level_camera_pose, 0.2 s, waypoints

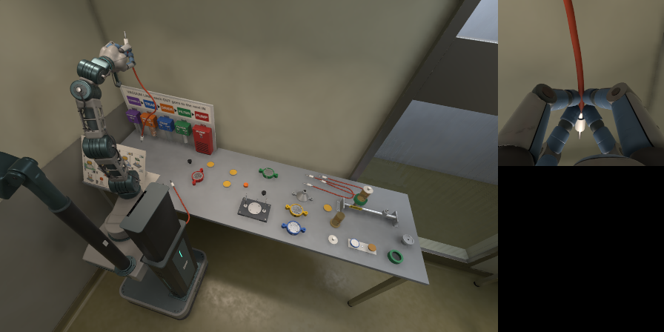R -532 448 1067, 10 11 99, -70 -70 15, 10, tips 0 -13 157, 15 0 157, 0 15 156, -14 0 156. Base. Camera 1183, 5 75 67, 100 -6 0
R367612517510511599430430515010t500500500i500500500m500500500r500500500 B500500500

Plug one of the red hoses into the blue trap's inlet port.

R367612517510511599430430515000t500523486i465500475m500468477r530500479 B507500499
